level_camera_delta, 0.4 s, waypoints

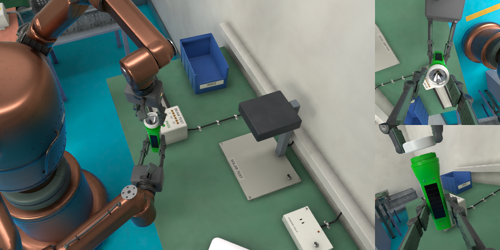R -138 1036 733, 10 8 99, 100 0 -10, 35. L -137 903 731, 1 98 19, -97 -4 25, 51. Camera 1950, -2 79 61, 100 3 0

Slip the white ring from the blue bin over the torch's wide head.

R500500500500500500465 L501512502500501500491
